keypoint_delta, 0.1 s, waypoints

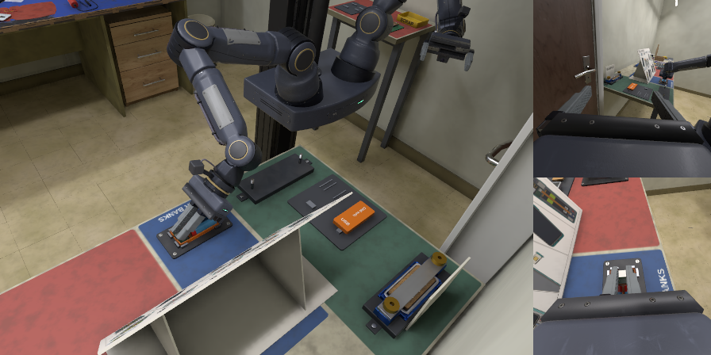R -144 663 504, -59 63 -50, -64 0 77, 13. L 541 444 980, -39 7 -92, -92 0 39, 110. Camera 690, 5 69 72, 100 -7 0

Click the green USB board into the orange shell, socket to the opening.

R498510501500504507508504497 L500500499
